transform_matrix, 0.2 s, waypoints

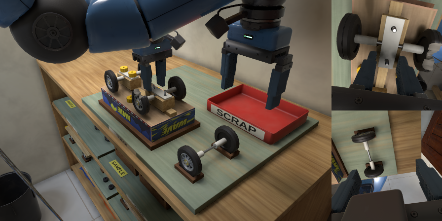R 562 -346 1025, 0 0 -100, 4 -100 0, 94. L 524 -63 948, 0 0 -100, -100 -4 0, 35. Base. Camera 190 -614 1248, 48 71 -52, 82 -57 -3
right matrix: 0.999 0.036 -0.002 0.562 0.036 -0.999 0.004 -0.346 -0.002 -0.004 -1.000 1.025; gripper: 0.094
left matrix: 0.037 -0.999 -0.003 0.524 -0.999 -0.037 0.003 -0.063 -0.003 0.002 -1.000 0.948; gripper: 0.035
base: 0.000 0.000 0.000

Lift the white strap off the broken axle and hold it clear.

right matrix: 0.999 0.036 -0.002 0.562 0.036 -0.999 0.004 -0.346 -0.001 -0.004 -1.000 1.025
left matrix: 0.040 -0.999 0.000 0.524 -0.999 -0.040 0.000 -0.062 0.000 0.000 -1.000 0.940
